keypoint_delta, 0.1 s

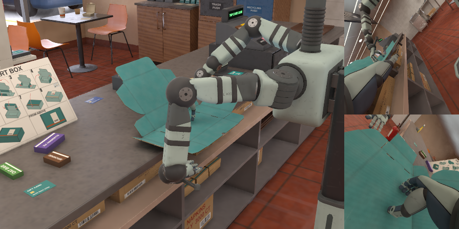R 51 699 1573, 0 100 0, -81 0 -59, 50, tips 13 8 105, 17 70 105, 3 71 105, -11 71 102. L 45 779 1203, 11 94 32, -32 34 -88, 24, tips 47 -87 63, 22 -118 85, 3 -129 85, -15 -122 82. Base. Camera 1654, -1 39 92, 100 2 0

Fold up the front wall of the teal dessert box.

R500507500504500503497501498t500500500i500500500m500500500r500501500 L500500500499501496502498504t500500500i500498497r500500500 B500500500
